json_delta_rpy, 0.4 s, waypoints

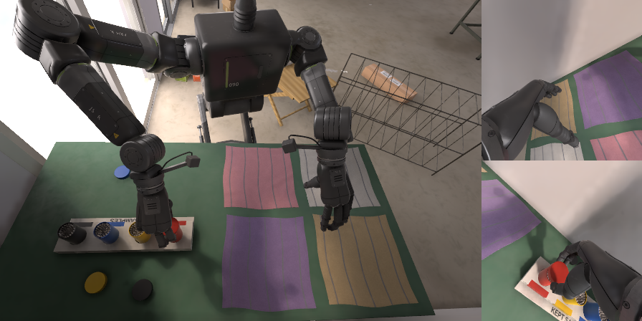R 522 -320 925, 0 0 -100, 100 -9 0, 41, tips 16 15 124, 24 71 125, 6 72 125, -11 42 56, -22 42 51. L 576 59 986, -1 0 -100, -100 0 1, 96, tips 15 12 123, 21 -106 124, 4 -106 125, -13 -107 122, -28 -104 102. Base. Camera 739 -220 1529, -52 19 -83, 26 96 6

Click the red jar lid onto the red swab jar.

{"right": {"position": {"x": 0.0, "y": 0.5, "z": -7.0}, "rotation": {"roll": -0.3, "pitch": 0.0, "yaw": 0.6}, "grip": 0.29, "thumb": {"thumb_x": 1.7, "thumb_y": 29.0, "thumb_z": -6.3}, "index": {"index_x": -2.0, "index_y": -14.9, "index_z": -3.5}, "middle": {"middle_x": 0.3, "middle_y": -14.1, "middle_z": -4.3}, "ring": {"ring_x": -0.2, "ring_y": 0.3, "ring_z": -0.3}, "little": {"little_x": 0.7, "little_y": -0.9, "little_z": 0.8}}, "left": {"position": {"x": 0.4, "y": 0.2, "z": -0.3}, "rotation": {"roll": 0.2, "pitch": -0.1, "yaw": -0.1}}}
